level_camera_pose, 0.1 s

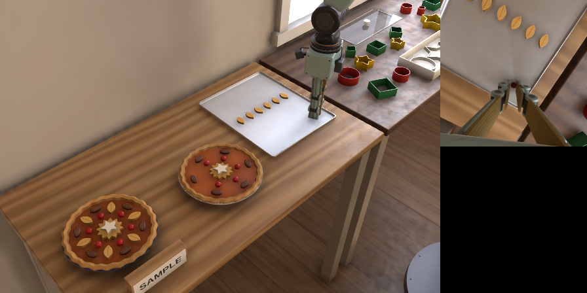R 306 969 1246, 0 100 0, 43 0 90, 15. Camera 998, 0 67 74, 100 1 0
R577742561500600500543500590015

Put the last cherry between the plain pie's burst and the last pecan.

R576738561500600500542500591013
